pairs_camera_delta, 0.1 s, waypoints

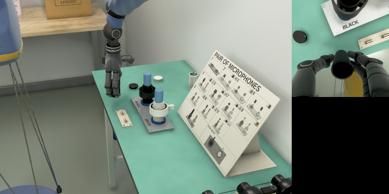R -132 -31 1547, 0 88 48, -15 47 -87, 34, tips 0 -28 176, 15 29 178, -15 28 178. Base. Camera 1576, 0 -88 -48

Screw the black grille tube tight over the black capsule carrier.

position x=+50 y=-61 z=-56 rotation rx=+0.3 ry=-25.9 rz=-14.3 grip=-15 thumb thumb_x=+0 thumb_y=+7 thumb_z=-2 index index_x=+0 index_y=-4 index_z=-1 middle middle_x=+0 middle_y=-6 middle_z=-2 | base forward=+0 left=+0 turn_left=+0.0
